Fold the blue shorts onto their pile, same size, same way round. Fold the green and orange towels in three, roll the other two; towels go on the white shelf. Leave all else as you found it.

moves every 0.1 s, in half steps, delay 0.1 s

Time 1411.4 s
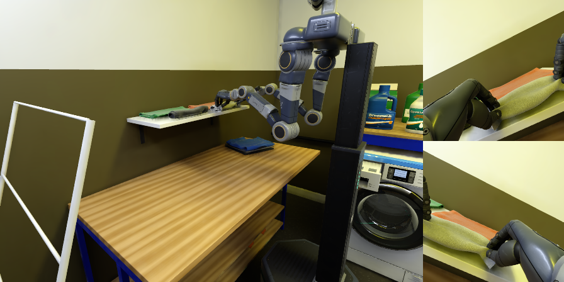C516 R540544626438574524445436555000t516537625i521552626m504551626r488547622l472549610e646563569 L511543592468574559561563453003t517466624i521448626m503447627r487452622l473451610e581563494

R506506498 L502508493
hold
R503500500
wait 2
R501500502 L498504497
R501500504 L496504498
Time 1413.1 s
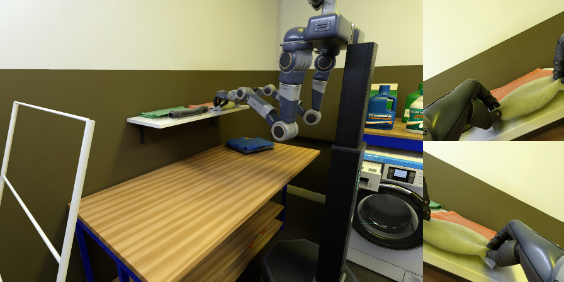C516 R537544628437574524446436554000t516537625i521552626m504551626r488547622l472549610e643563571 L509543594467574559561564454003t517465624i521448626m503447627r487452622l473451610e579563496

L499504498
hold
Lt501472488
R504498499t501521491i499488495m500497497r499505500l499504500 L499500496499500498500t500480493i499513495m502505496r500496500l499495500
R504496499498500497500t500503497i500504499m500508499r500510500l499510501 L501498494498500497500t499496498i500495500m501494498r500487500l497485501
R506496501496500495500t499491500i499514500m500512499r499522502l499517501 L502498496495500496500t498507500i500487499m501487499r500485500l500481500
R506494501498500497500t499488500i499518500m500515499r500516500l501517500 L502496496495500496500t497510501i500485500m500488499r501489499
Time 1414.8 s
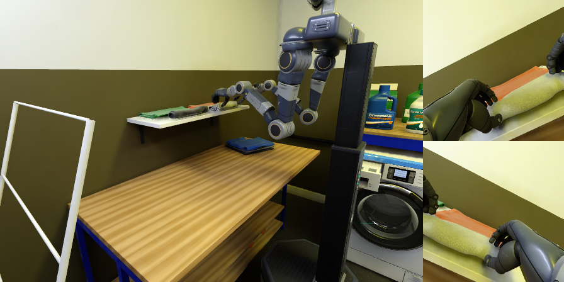C516 R538542628443580519440443557026t515526624i521567625m504567625r487568622l472570609e640562573 L510541593473580554564557449027t515474624i521432625m504432625r488432621l472430609e577562500

R503494498t500496500i500505500m500505500r500505500l500505500 L503496498499500498500t500505500i500495500m500495500r500494500l500494500
R505488496499500498500t500487500i500513500m500513500r500512500l500513500 L505490496t500514500i500487500m500486500r500487500l500487500
R508482494498500497500t500480500i500520500m500519500r501516500l500517500 L508482494496502498500t500521500i500479500m500480500r500479500l500480499
R510480490498498494500t500475500i500524500m500524500r500522500l500519497 L511480492495502496500t500525500i500476501m500477501r500482501l500479496
R510476490498498494500t500475499i500525499m500525500r500524500l501517494 L510476490496502495500t501524499i500477500m500475500r500475500l500481493
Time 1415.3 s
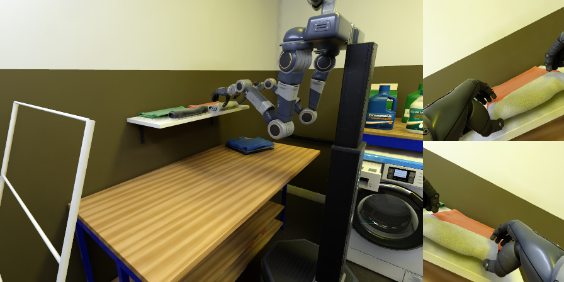C516 R540539627444581518439445557059t515510625i521585625m504584625r488583622l472586610e638561575 L511539592475581553565555447062t515491625i521414625m504415625r488414622l472411609e576561502

R512474489496498495500t500482498m500518500r500518499l501513495 L512476489496502495500t500517498i500487499l500488494
R513474488496498495500r500510499l500508496 L512476489495500496500i500493498l500493496
R513476488496500495500r500505499 L514476489495500496500i500497499
R513476488496500495500r500503500l499503499 L516476488495502496500t500501500l500500501
R515476486496498495500 L516476488495502496500l500501501
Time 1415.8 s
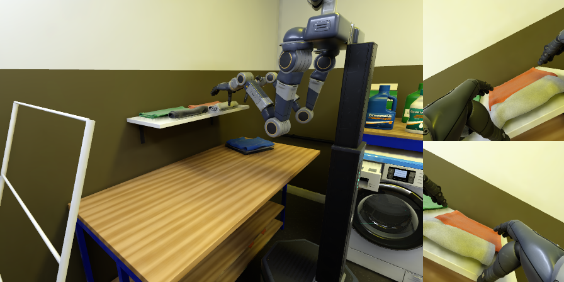C516 R543533624448584515436450558096t515488623i521606624m504606625r487606621l472603603e633560577 L514532589479584550566550444096t515512623i521394624m504394625r488394622l472395602e573560507

R515476486496498495500 L515476486496502495500l500500501
R516476485496498495500 L516478485496502495500e497492522
R516480485496498495500 L516480485495500496500
R518482487496500495500 L516482485495500496500
R518484487496498495500 L515486484498502497500
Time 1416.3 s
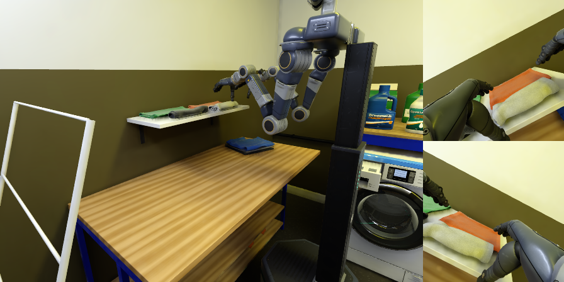C516 R547527620452587511433455559096t515488623i521606624m504606625r487607622l472604602e628558580 L518527585483587546568544441096t515512623i521394624m504394625r488394622l472397603e572558512

R518486484 L515486484499504498500
R519488486498498497500 L514488482498502497500
R521488485 L516488481498502497500
R523488488499498498500 L516488481
R523490488499496498500 L516488481499504498500
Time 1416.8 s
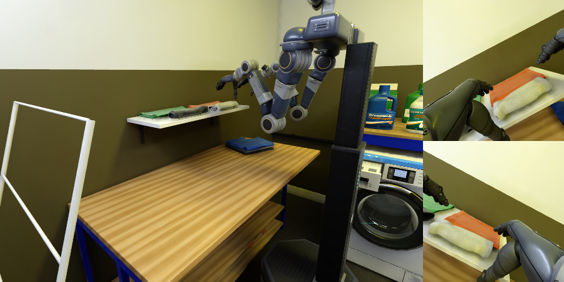C516 R552524617454588509431458559096t515488623i521606624m504606625r487607622l472604602e627558581 L522524581486588545567542439096t515512623i521394624m504394625r488394622l472397603e571557514

R523488488499496498500 L517488480498504497500
R525490487498498497500 L516490478
R525492487498498497500 L516492478499502498500
R528492487497498500500 L515492476498504497500
R528492487497498500500 L515492476
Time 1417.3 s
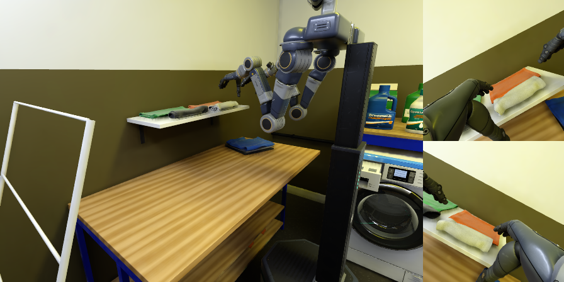C516 R558521613455589506428460557096t515488623i521606624m504606625r487607622l472604602e627557582 L526521575489589544567539437096t515512623i521394624m504394625r488394622l472397603e570557515

R528494487498496497500 L515494476499502498500
R528494487 L515496476499502498500
R526496488499498498500 L513496478499502498500
R521498492 L511498482499502498500
R515500494499498498500 L509498486499502498500
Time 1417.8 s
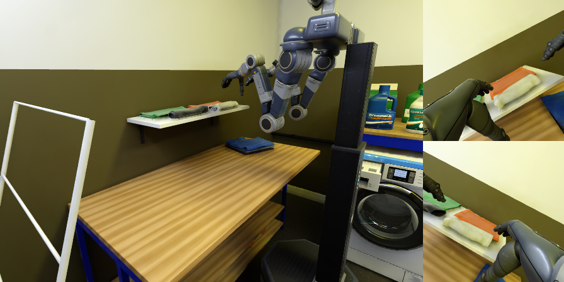C516 R565520610456590503427462556096t515488623i521606624m504606625r487607622l472604602e627557582 L529520569491590543566538435096t515512623i521394624m504394625r488394622l472397603e569557514

R509500496
hold
hold
hold
hold
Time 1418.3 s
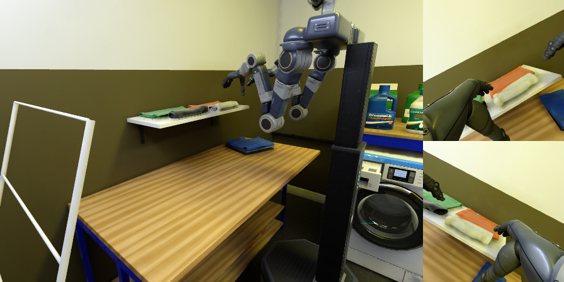C516 R567520610457590502426463556096t515488623i521606624m504606625r487607622l472604602e627557582 L530520568492590542566537434096t515512623i521394624m504394625r488394622l472397603e569557515

hold
hold
hold
hold
hold
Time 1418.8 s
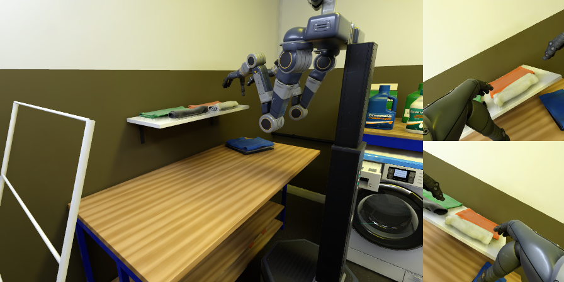C516 R567520610457590502426463556096t515488623i521606624m504606625r487607622l472604602e627557582 L530520568492590542566537434096t515512623i521394624m504394625r488394622l472397603e569557515

hold
hold
hold
hold
hold
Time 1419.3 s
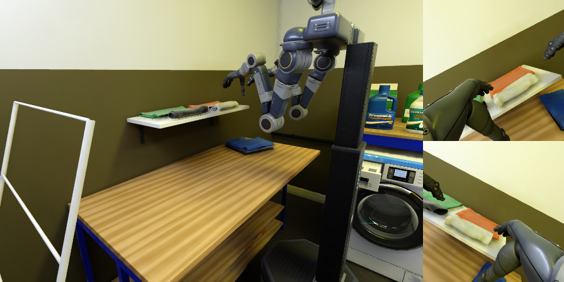C516 R567520610457590502426463556096t515488623i521606624m504606625r487607622l472604602e627557582 L530520568492590542566537434096t515512623i521394624m504394625r488394622l472397603e569557515

done
